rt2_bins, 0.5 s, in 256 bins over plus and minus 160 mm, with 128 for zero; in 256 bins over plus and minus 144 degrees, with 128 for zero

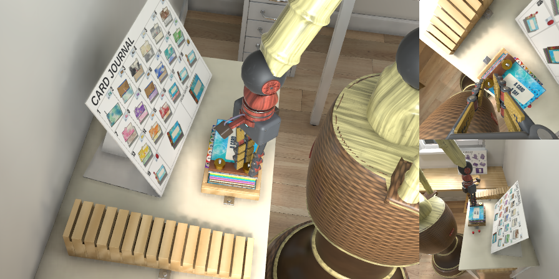R 301 223 899, 0 -1 -100, 88 -48 1, 22. Camera 99 953 1876, 24 -59 -77, -90 -43 5

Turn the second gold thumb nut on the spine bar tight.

0 127 127 128 128 128 128 194
